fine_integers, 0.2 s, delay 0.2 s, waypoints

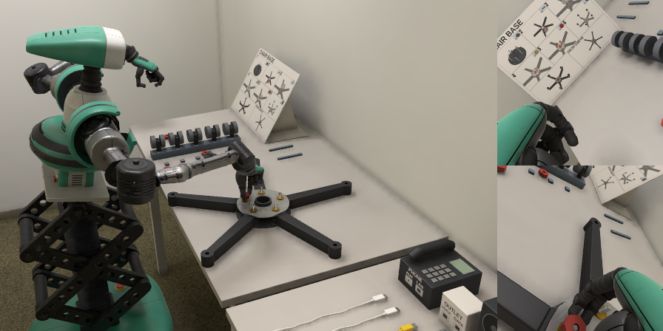R 469 -314 64, 0 2 -100, 55 84 1, 21, tips 16 29 124, 25 65 125, 7 64 125, -10 43 56, -22 42 51. L 356 462 182, 1 1 -100, -97 26 -1, 21, tips 17 -22 107, 17 -72 108, 7 -44 75, -9 -40 66, -22 -39 60. Base. Camera -54 -1736 954, 31 83 -46, 93 -37 -3
46892,-31369,6422,-8929,-30069,-235,2096,1622,2854,12390,2452,6508,12522,667,6392,12452,-1036,4282,5578,-2207,4190,5094,35565,46238,18229,-19056,24773,-32,2099,1698,-2180,10678,1693,-7155,10789,655,-4403,7477,-949,-4029,6567,-2160,-3908,5980,0,0,0

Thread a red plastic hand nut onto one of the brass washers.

46892,-31369,6622,-19287,-24942,-448,609,1875,4903,11701,2172,5402,12222,624,5548,12202,-1057,4311,5567,-2167,4188,5085,35572,46281,18246,-19110,24773,22,2100,1645,-2239,10725,1668,-7100,10771,652,-4353,7357,-952,-3932,6442,-2133,-3920,5920,-16,22,2
